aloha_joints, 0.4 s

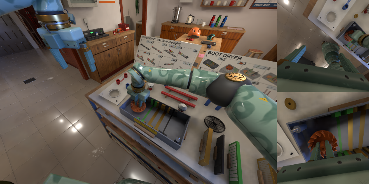R joints 97 -4 -99 70 -117 97 -111, 489 74 67, 0 0 -100, -42 -91 0, 17. L joints 133 57 -98 105 164 -134 100, 430 293 320, 0 0 -100, 0 -100 0, 110. Torso joints 312. Base. Camera 157 15 492, 71 12 -70, 17 -98 0
[2.320, 0.989, -1.705, 1.831, 2.861, -2.336, 1.745, 1.00, 1.691, -0.070, -1.732, 1.214, -2.051, 1.696, -1.938, 0.15, 0.312, 0.000, 0.000, 0.000]

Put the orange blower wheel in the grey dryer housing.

[2.320, 0.989, -1.705, 1.831, 2.860, -2.336, 1.745, 1.00, 1.671, -0.071, -1.740, 1.208, -2.059, 1.678, -1.932, 0.00, 0.312, 0.000, 0.000, 0.000]
